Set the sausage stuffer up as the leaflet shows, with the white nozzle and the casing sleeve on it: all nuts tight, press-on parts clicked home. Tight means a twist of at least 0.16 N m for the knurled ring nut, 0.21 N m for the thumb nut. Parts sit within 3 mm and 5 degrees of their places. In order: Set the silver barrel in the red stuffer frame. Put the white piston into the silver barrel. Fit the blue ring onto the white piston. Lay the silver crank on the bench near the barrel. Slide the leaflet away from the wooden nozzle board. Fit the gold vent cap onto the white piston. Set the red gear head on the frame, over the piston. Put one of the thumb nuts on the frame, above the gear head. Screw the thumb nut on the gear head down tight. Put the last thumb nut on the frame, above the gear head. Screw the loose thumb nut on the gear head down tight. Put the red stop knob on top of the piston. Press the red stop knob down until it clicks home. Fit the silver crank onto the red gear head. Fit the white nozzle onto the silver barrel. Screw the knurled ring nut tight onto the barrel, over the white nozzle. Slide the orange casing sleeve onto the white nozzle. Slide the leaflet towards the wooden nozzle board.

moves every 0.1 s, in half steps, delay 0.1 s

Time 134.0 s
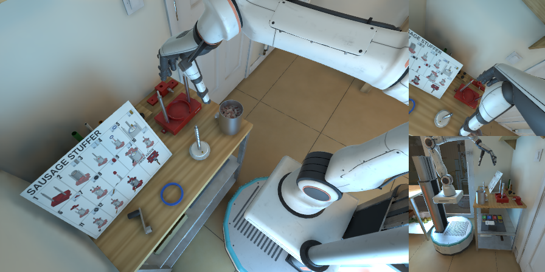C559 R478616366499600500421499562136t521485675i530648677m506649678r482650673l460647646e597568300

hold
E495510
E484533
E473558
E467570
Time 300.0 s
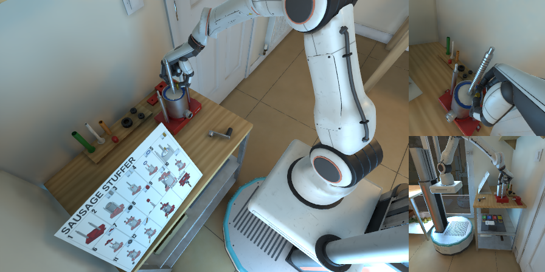C559 R461667415494597475404501527002t525550654i526581656m509565589r486561579l469559572e548552355

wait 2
R502500496
R502504496501502502500
R502508496
R504512495
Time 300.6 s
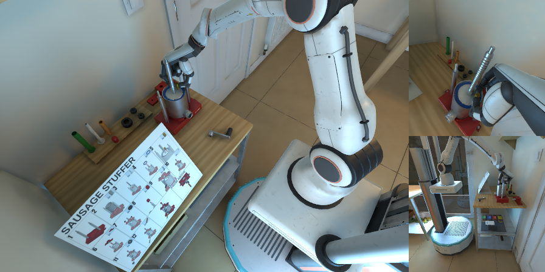C559 R461668415493597475404500527002t525550654i526581656m509565589r486562579l469559572e548552355

R504512495
R502496499500500500500
R503496498
R502498496501502502500
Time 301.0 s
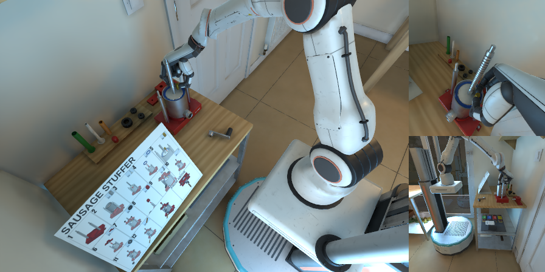C559 R461668415494597475404501527002t525550654i526581656m509565589r486561579l469559572e548552356

hold
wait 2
R502500496501502502500
R502502496501502504500
R504506495
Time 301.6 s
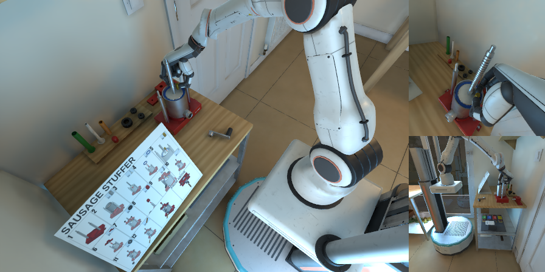C559 R461668415493597475404500527002t525550654i526581656m509565589r486562579l469559572e548552355

R504510495
R502498499500500500500
R503496498
R502498496501502502500
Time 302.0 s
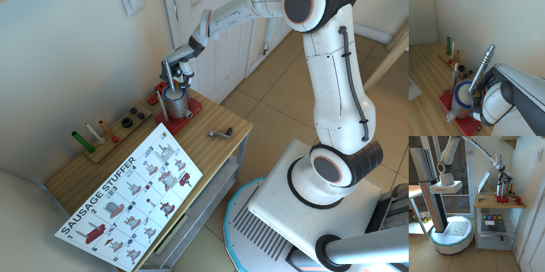C559 R461668415493596475404500527002t525550653i526581656m509565589r486562580l469559572e548552356

hold
hold
hold
R502496496501496502500
R502494496501488502500
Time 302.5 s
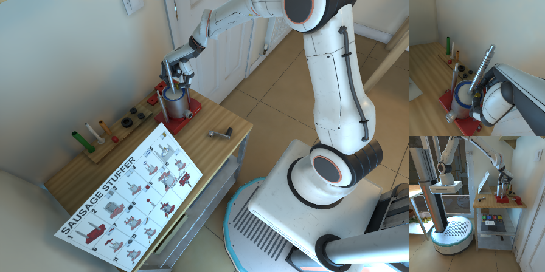C559 R461668415493596474404500527002t525550653i526581656m509565589r486562579l469559572e548552356

R501492497503482501500
R500492500503484501500
R500494500501490502500
hold
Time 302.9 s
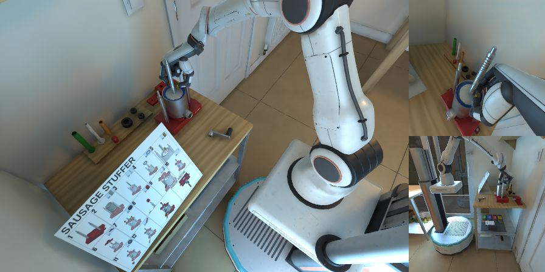C559 R461667415495597475401499516002t525550654i526581656m509565589r486561579l469559572e547554357

hold
hold
R502500499
R502504499
R502508499
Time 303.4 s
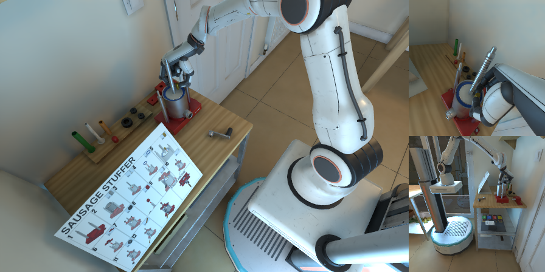C559 R461667415495597475401499514002t525550654i526581656m509565589r486561579l469559572e547554358

R502508499
R502506499499500498500
R502498499500500500500
hold
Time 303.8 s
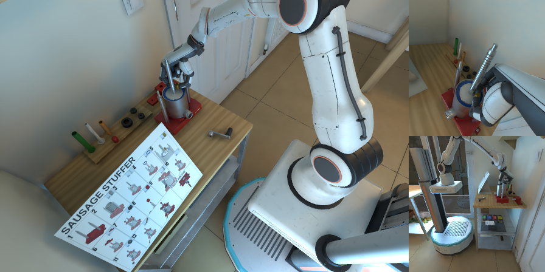C559 R461668415496597474401500514002t525550653i526581656m509565589r486561579l469559572e546555358

hold
hold
hold
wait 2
R503502498499500498500
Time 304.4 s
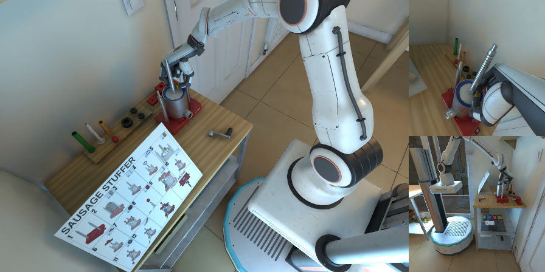C559 R461668415495597475401499514002t525550653i526581656m509565589r486561579l469559572e547554358

R503508498
R502498499500500500500
Rt501504499i501494497
hold
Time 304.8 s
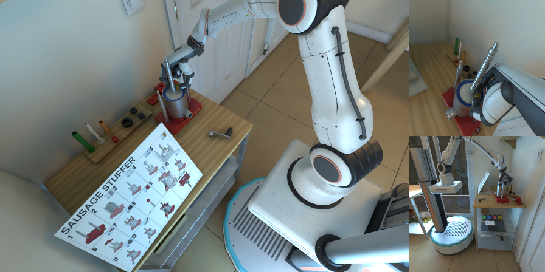C559 R461669415496597474401500514002t525550654i526581656m509565589r486561579l469559572e546555359

hold
hold
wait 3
R500498500
R500500500
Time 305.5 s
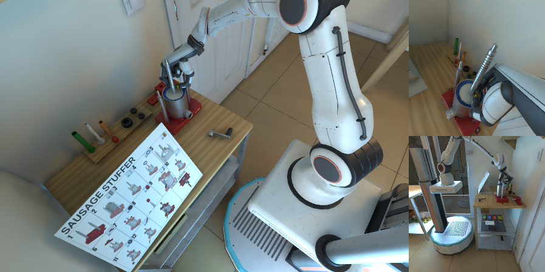C559 R461668415496597474401500514002t525549654i526581656m509565589r486561579l469559572e547555358

R500502500
R502504499
R502506499
R502506499
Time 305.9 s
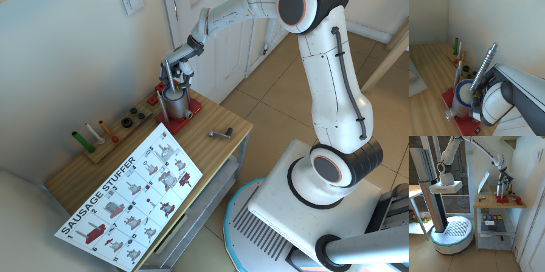C559 R461669415496597474401500514002t525549654i526581656m509565589r486561579l469559572e546555359

R502506499
hold
R502498499
hold
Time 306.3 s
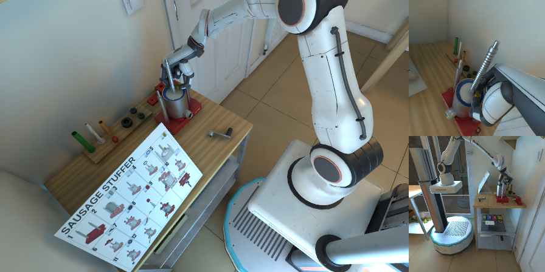C559 R461670415496597474401499514002t525549654i526581655m509565589r486561579l469559572e546555359

hold
hold
hold
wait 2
Rt501511496i502490495m500499502r500499502l501500502
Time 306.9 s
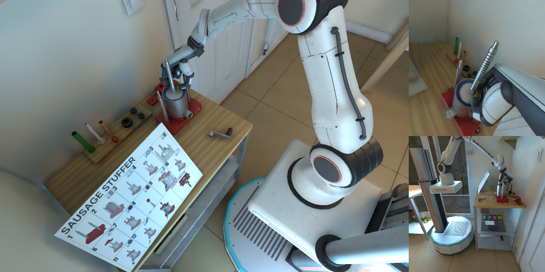C559 R461670415496597474401500514002t525549654i526581656m509565589r486561579l469559572e546555359

Rt502520491i504482490m500499503
Rt502524488i504478486m500499501r500500501l500500501
Rr499500499
Rt503524488i505477486m500500499l500500499
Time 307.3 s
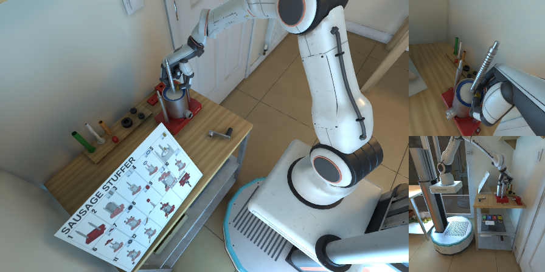C559 R461670415496597474401500514001t525550654i526581656m509563591r486561581l469559573e546555359

R500500500m500501499r500501498
R500504500
R500508500
R502512499
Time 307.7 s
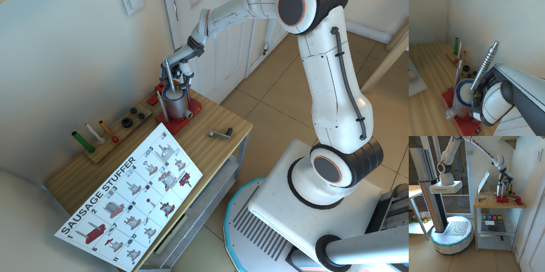C559 R461670415496597474401499514001t525550654i526580656m509564590r486561580l469559572e546555359

R502516499
hold
R502516499
hold
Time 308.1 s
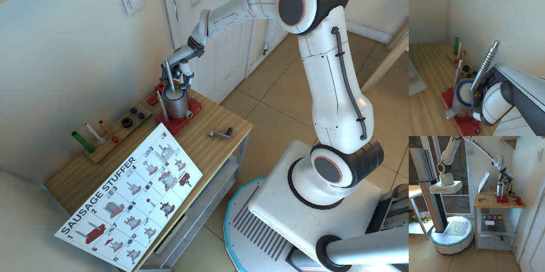C559 R461670415495597475401499515001t525550654i526580656m509564590r486561580l469559572e546555359

hold
R502518499
R502522499
R502524499501500497500
R502526499
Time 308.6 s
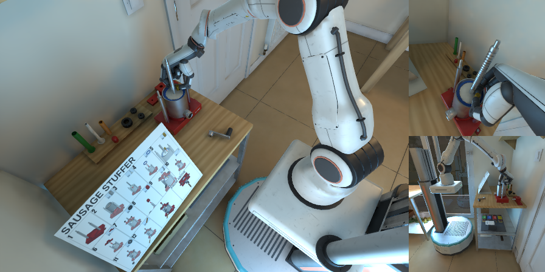C559 R461670415495597475401499515001t525550654i526580655m509564590r486561580l469559572e546555359

hold
hold
R502516499t502520491i503483491
R503508498t500507498i501494498
R503506498t500499500i500501500
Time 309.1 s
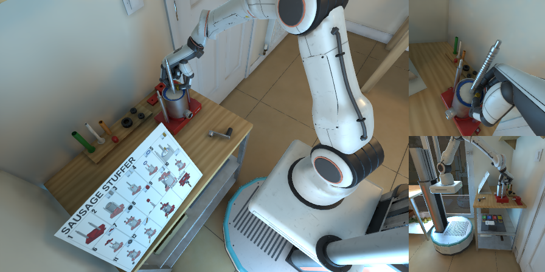C559 R460670415496597475401499515002t525549653i526580655m509564590r486561580l469559572e546555359

Rt500498500
Rt500498500i500502500
R503498501t500497500i500502500
R504470509
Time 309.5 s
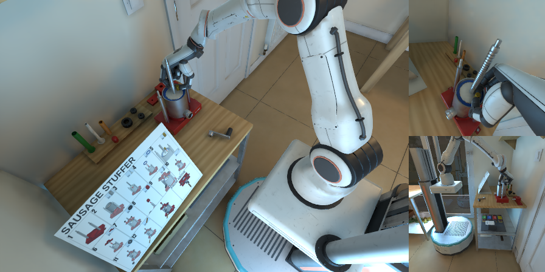C559 R461671415496597475401500515004t525548653i526582655m509564590r486561580l469559572e546555359

R504444519
R504450517t500500501i500502500m500499502r500499502l500499502
Ri499503501m500499508r500500505
Rt499501501i499503501m500497511r500497508l501498507
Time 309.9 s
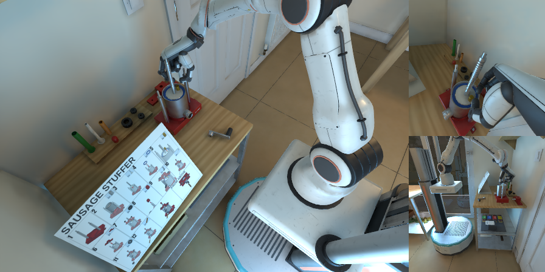C559 R461663418496597475401500515007t525545653i526584655m509564590r486561580l469559573e547554358

Ri499502501m500499510r500499504l501499505
Rm500500507r500496506
Ri500501500m500500503r500497505l501498504
R497484502498502501500m500500503l501498504
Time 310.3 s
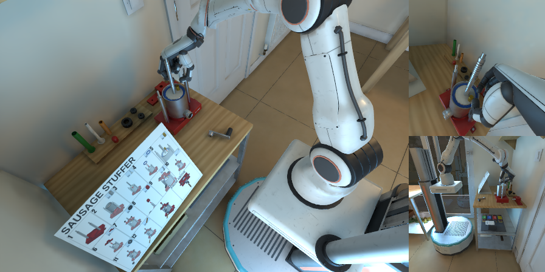C559 R461663418496597475401500515007t524546654i525587656m509562602r486558588l469557579e547554358

R491460508497504502500r500500503l501499504
R483434521496510505500r500501502
R473416535494518509500l500501502
R475428534492518510500
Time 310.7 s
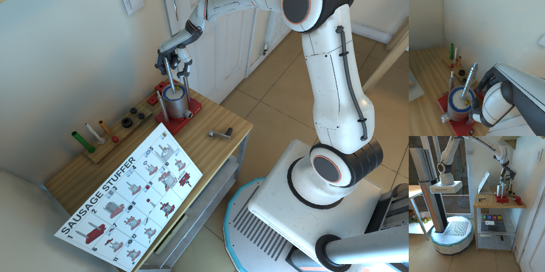C559 R459655420494596473402499518008t524546654i525588656m509561605r486557593l470555584e548553357

R490462517
R499494503498502501500
hold
hold
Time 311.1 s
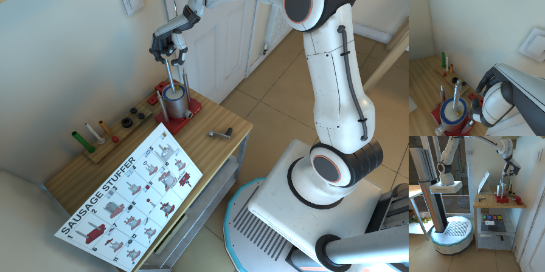C559 R455646424487595470404495526008t524546654i525588656m509561605r486557594l469556585e549553358

Rt500499502i499502503m500500501
Rt500489512i498514514m499501514
Rt499469522i502535522m497520549
Rt498450518i507549515m496560566
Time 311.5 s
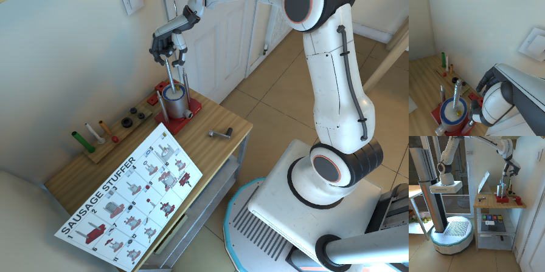C559 R455646424487595470404496526020t524539663i523599668m508561616r486557594l469556585e548553358

Rt500454507i506539504m498579551
Rt498472499i507518500m503557520
Rt499488498i504508499m504532502
Ri503504499
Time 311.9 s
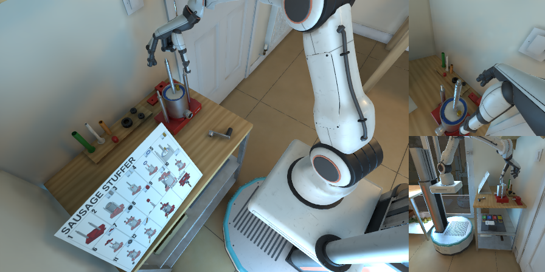C559 R455646424487595470404496526132t523488676i531645678m506637679r486557594l469556585e548553358

hold
hold
R511500502493508490500t499507501i500492501m500494500
R523500508485516479500t499513501i500486501m500488500
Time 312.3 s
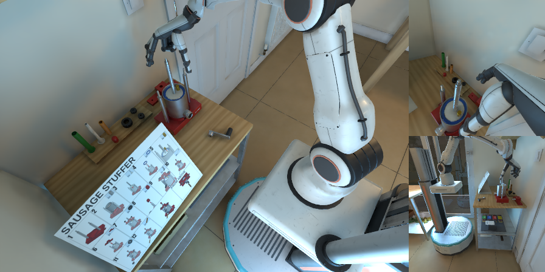C559 R455646424488594469404497527136t522485675i534648677m509649678r486557594l469556585e549553358

R532502514476522468500t500515501i500486501m500488500
R538504520470526460500t500512500i500488500m500488500
R541508520468528457500t500512500i500488500m500488500
R538510520471522462500t500513500i500489500m500488500
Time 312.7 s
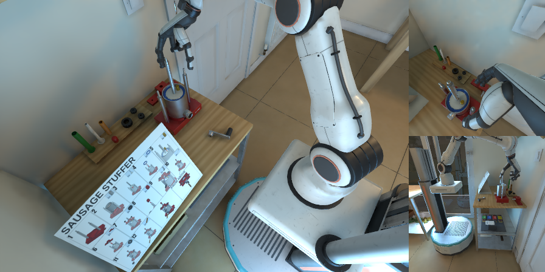C559 R463647427504588452413527541107t522503677i533629678m509633678r486557594l469556585e546558362

R529514514489496481500t500513500i500489500m500488500
R517518507508468504500t500511500i500488500m500488500
R507520500516452520500t500510500i500489500m500488500
R504524499520448525500t500502500i500495500m500495500
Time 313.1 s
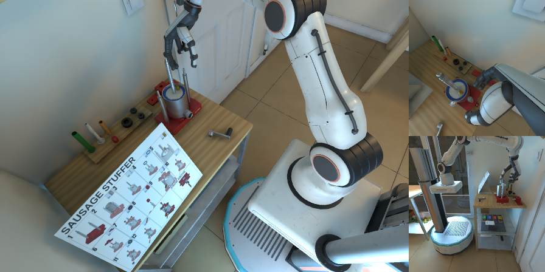C559 R469650430515584448415538536079t521517677i533616678m509619678r486557594l469556585e543565369

R504526499521450527500t500502500i500497500m500495500
R506524501521450527500t500502500
R506526501521448527500t500509499i500495499m500495499r500500499l501500499
R506526501520450525500t500501500i500499500m500499500r500500501l501500500
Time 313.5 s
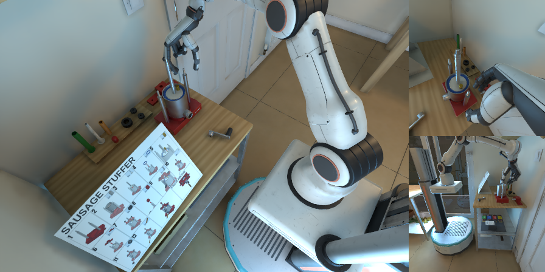C559 R469656431514595471401514499066t521522677i533609678m509610678r486557594l470556585e544565369

R502516506514466520500t500499500i500501500
R496502512504488512500t500498500r500500501
R488486518493518500500
R483474521482544488500
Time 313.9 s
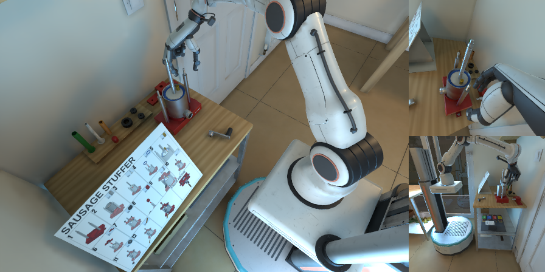C559 R469659434507598480402503481064t521524676i533609678m509609678r486557594l470556585e545567372

R482466523479554483500
R482470522480556485500
R475486524482556488500
R468512524485554496500
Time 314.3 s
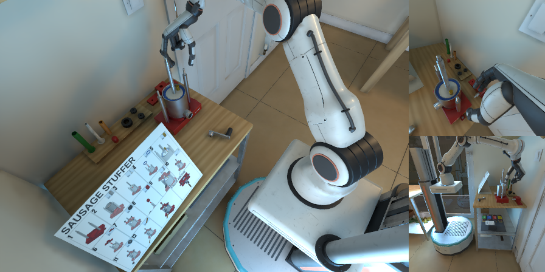C559 R464653438506592462403514519064t521524676i533609678m509609678r486557594l470556585e544570373

R460548523494544509500
R456578521505534521500
R453594520508530526500
R454598522508530526500
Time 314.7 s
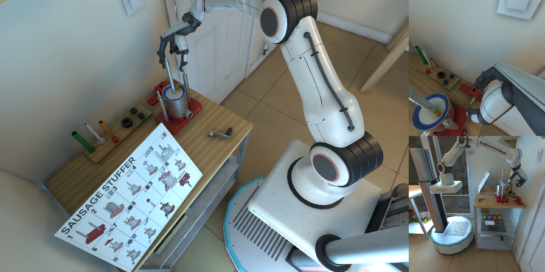C559 R454665444486590458412508547064t521524676i533609678m509609678r486557594l470556585e543572374

R458596520507530524500
R461588517509528523500
R469570512508522519500
R478550508506516513500
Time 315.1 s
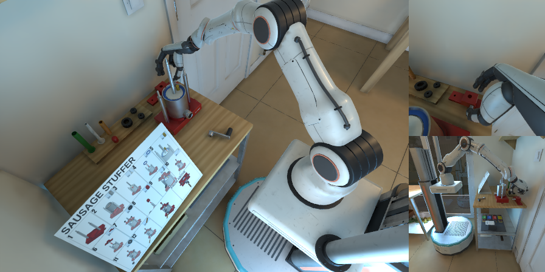C559 R443684449464587466423492563064t521524676i533609678m509609678r486557594l470556585e540578377

R491524504505510507500
R497508499
hold
hold
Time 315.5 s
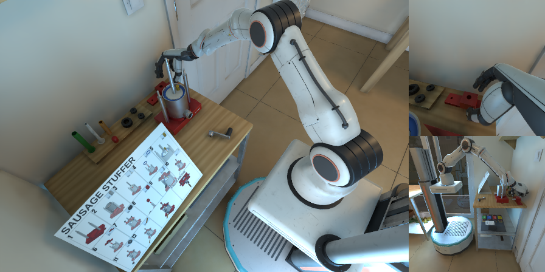C559 R441689450458586470427488567064t521524676i533609678m509609678r486557594l470556585e538581378

R494506495505500497500
R484512491509498492500
R478520489509498489500
R475524488510500490500
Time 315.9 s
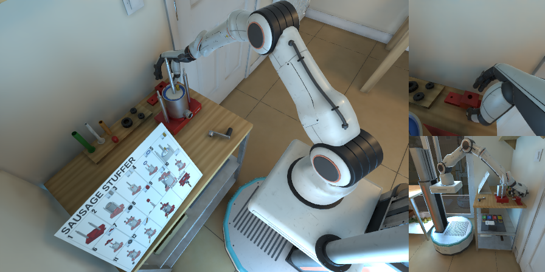C559 R438691449462588473426488566064t521524676i533609678m509609678r486557594l470556585e537581377

R482526488505500494500
R488526489
R493528493
R492526491503500501500
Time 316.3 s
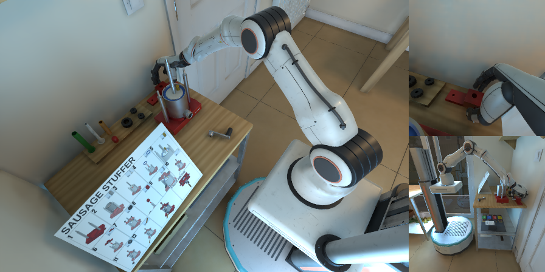C559 R435698447466591476425489566064t521524676i533609678m509609678r486557594l470556585e533584376

R492520491
R493514493
R498508497
hold
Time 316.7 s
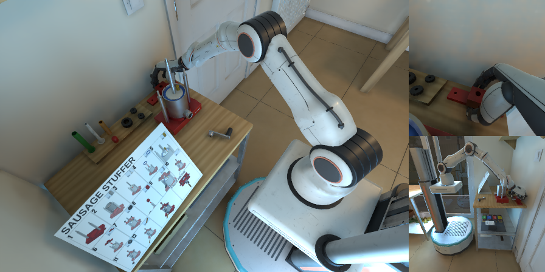C559 R433702446466591477425489565064t521524676i533609678m509609678r486557594l470556585e531587377

hold
Rt500502500i500497500m500497500
Rt500505500i500495500m500495500
Rm500495500
Rt500504500i500495500m500495500
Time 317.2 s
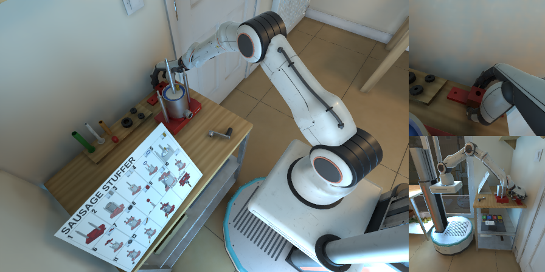C559 R433703446466591477425489566061t522525676i533607678m509608678r486557594l470556585e531587377

Rt500503500i500495500m500495500
Rt500503500i500495500m500495500
Rt500503500i500501500m500501500
Rt500503500m500502500
